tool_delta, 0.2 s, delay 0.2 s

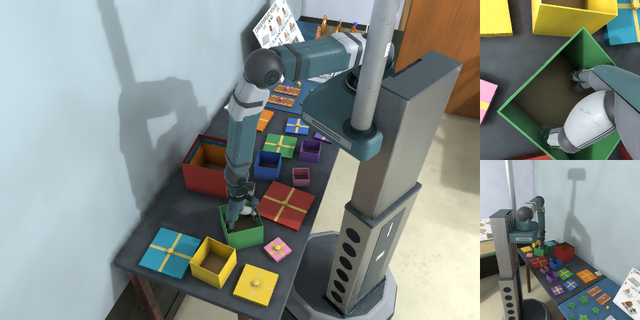R -13 1156 847, 57 80 18, -77 60 -24, 86, tips 20 28 123, 24 133 109, 3 125 120. Base. Camera 1213, -3 71 70, 100 4 0

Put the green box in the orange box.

R500495494501500500510t500487502i500502498m503507497 B500500500
